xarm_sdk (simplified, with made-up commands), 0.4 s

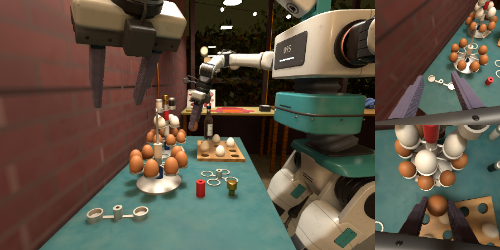R 461 -206 144, 24 -10 -97, -36 -93 1, 43. L 608 347 316, 38 -60 -71, -84 -54 0, 59. Base. Camera 483 698 339, 1 -98 -21, -100 0 -1
right.set_servo_cartesian([461.1, -205.5, 144.0, 179.4, -14.9, -20.8])
right.set_gripper_position(288)
left.set_servo_cartesian([607.8, 347.2, 315.8, 179.7, -44.9, -57.3])
left.set_gripper_position(394)
base.move(0.0, 0.0, 0.0)

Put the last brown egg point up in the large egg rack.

right.set_servo_cartesian([505.4, -120.3, 156.8, 180.0, -15.2, -10.4])
right.set_gripper_position(268)
left.set_servo_cartesian([607.7, 347.2, 316.3, 179.6, -44.9, -57.3])
base.move(-0.1, 0.0, 0.0)
